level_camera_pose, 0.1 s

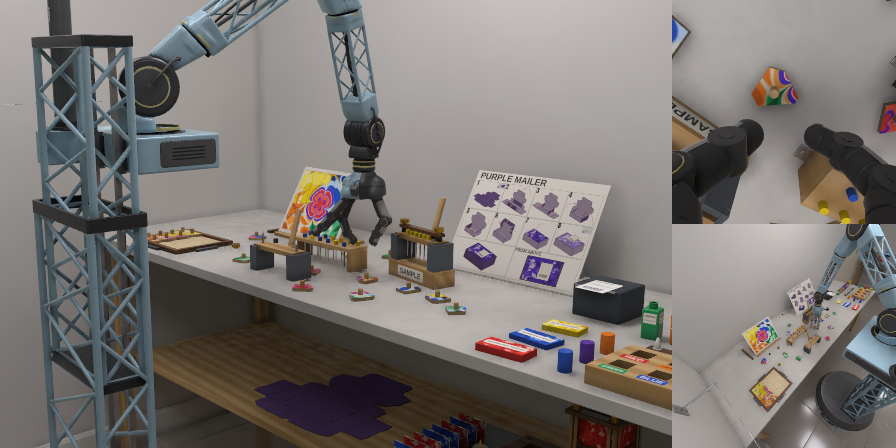R 71 463 2211, -1 100 0, -94 -1 34, 32, tips 0 -29 176, 30 123 159, 0 27 178, -30 123 158. Camera 583, 0 19 98, 100 0 0
R518616803499600500406499534032t500500500i500500500m500500500r500500500

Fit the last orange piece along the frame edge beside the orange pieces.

R520627801500600500404500529032t500499500i500503497m500499500r500501499
